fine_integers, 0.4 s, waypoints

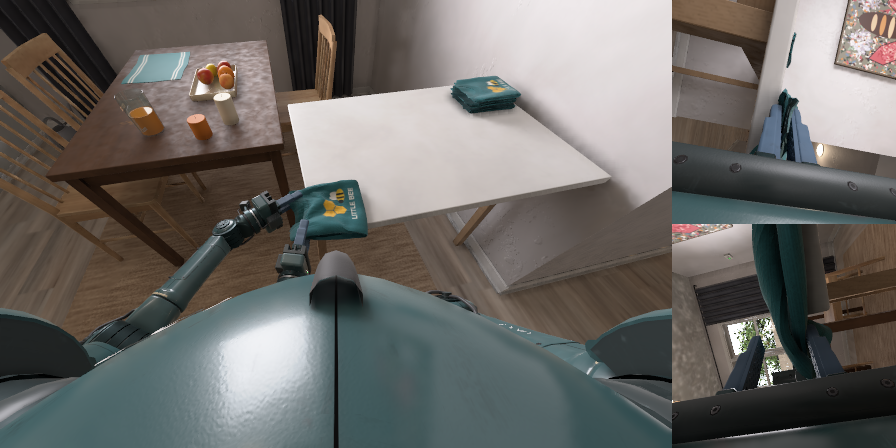R 426 77 804, 99 -12 0, 0 -1 -100, 46. L 555 110 787, 62 -79 -1, 0 -1 100, 8. Base. Head 0 54. Camera 102 0 1286, 58 0 -81, 0 -100 0
42586,7668,80355,-11628,12893,-13049,4639,55501,11035,78711,15139,5217,5229,789,0,0,0,7,9484

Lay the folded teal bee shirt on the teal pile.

42595,7651,80001,-11628,12894,-13047,3534,55528,11052,78724,15144,5218,5228,607,0,-9,1,8,9479
